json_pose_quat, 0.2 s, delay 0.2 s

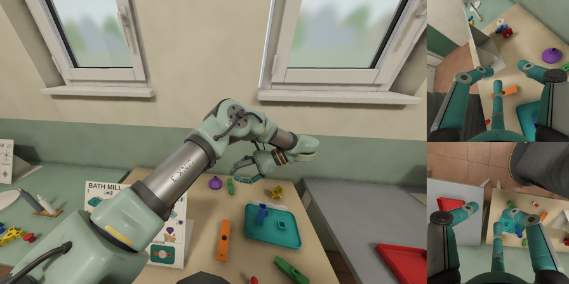R 346 -285 387, 0 0 -100, 0 100 0, 39, tips 0 -47 147, 15 9 147, -15 9 147. L 510 159 315, -26 79 -56, 95 30 -1, 38, tips 0 47 146, 15 -8 147, -15 -9 146. Base. Head 28 30. Camera 107 41 688, 76 41 -50, 47 -88 0
{"right": {"position": [0.346, -0.285, 0.387], "rotation": [0.000, 0.001, -1.000, 0.001], "gripper": 0.039, "thumb": [0.000, -0.047, 0.147], "index": [0.015, 0.009, 0.147], "middle": [-0.015, 0.009, 0.147]}, "left": {"position": [0.510, 0.159, 0.315], "rotation": [0.379, -0.523, -0.713, -0.273], "gripper": 0.038, "thumb": [0.000, 0.047, 0.146], "index": [0.015, -0.008, 0.147], "middle": [-0.015, -0.009, 0.146]}, "base": [0.000, 0.000, 0.000], "head": [0.488, 0.518]}

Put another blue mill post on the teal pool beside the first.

{"right": {"position": [0.346, -0.288, 0.387], "rotation": [0.001, 0.000, -1.000, 0.000], "gripper": 0.038, "index": [0.016, 0.009, 0.148], "middle": [-0.016, 0.009, 0.148]}, "left": {"position": [0.509, 0.156, 0.315], "rotation": [0.380, -0.523, -0.712, -0.274], "index": [0.015, -0.009, 0.147]}, "base": [-0.039, 0.099, 0.054], "head": [0.487, 0.518]}
